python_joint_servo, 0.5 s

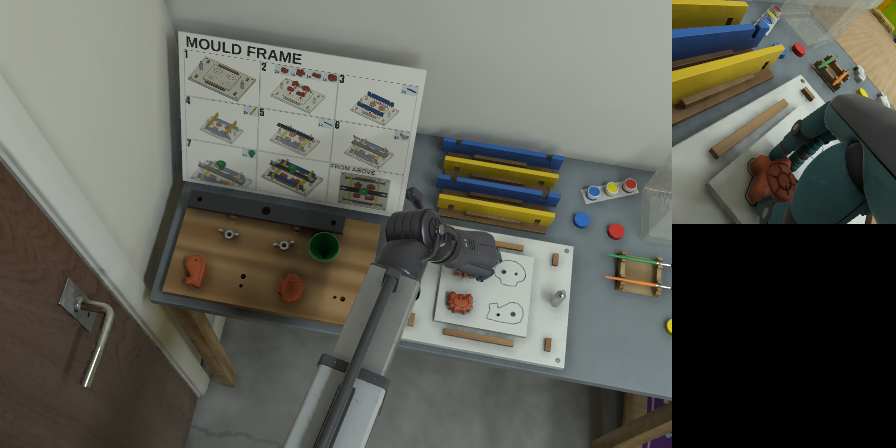R joints 11 78 143 -37 -63 76, 694 -222 24, 1 -1 -100, 28 -96 1, 31, tips 15 24 122, 24 69 123, 6 72 123, -8 28 64, -17 31 56. Torso joints 672. Base. Camera 165 -93 1318, 40 8 -92, 18 -98 -1
arm.servo_j([0.195, 1.356, 0.143, -0.649, -1.106, 1.319])
arm.gripper.move(0.031)
arm.move_thumb(0.015, 0.024, 0.122)
arm.move_index(0.024, 0.069, 0.123)
arm.move_middle(0.006, 0.072, 0.123)
arm.move_ring(-0.008, 0.028, 0.064)
arm.move_little(-0.017, 0.031, 0.056)
torso.move(0.672)
base.move(0.000, 0.000, 0.000)

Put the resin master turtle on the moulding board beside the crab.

arm.servo_j([0.195, 1.355, 0.144, -0.649, -1.105, 1.319])
arm.gripper.move(0.044)
arm.move_thumb(0.015, 0.018, 0.122)
arm.move_index(0.024, 0.076, 0.123)
arm.move_middle(0.006, 0.078, 0.123)
arm.move_ring(-0.008, 0.028, 0.066)
arm.move_little(-0.016, 0.031, 0.057)
